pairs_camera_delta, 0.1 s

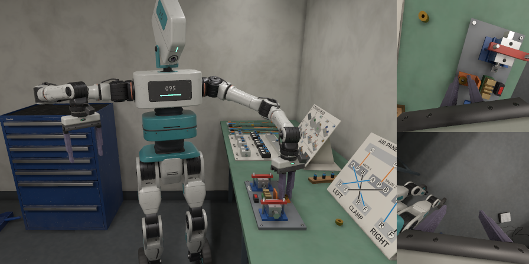R -442 94 1069, 1 96 29, -78 19 -60, 100. L 350 258 1093, 1 96 29, -92 12 -37, 25. Base. Camera 602, -2 -96 -29

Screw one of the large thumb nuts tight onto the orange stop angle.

R: position x=+0 y=+0 z=+0 | L: position x=-1 y=+0 z=-1 grip=+13 | base forward=+0 left=+0 turn_left=+0.0
